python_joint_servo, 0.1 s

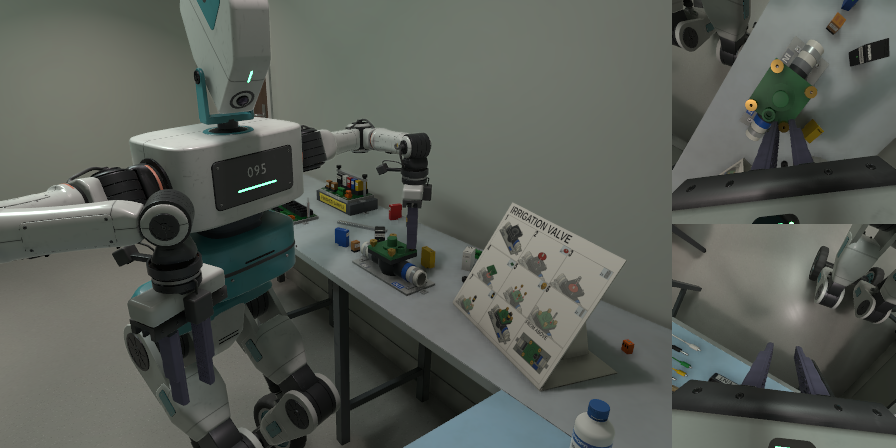R joints 118 74 -109 127 -80 91 -138, 345 -311 147, 0 0 -100, -17 99 0, 39. L joints 107 107 -103 135 -91 96 -123, 255 419 99, 0 0 -100, -48 88 0, 18. Torso joints 197. Base. Camera 881 -604 616, -61 70 -36, 76 65 -2
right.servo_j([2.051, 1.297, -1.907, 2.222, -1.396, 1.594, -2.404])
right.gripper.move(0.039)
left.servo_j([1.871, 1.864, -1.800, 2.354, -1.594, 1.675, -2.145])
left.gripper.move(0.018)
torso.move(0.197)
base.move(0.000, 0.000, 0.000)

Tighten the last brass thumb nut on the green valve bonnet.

left.gripper.move(0.028)
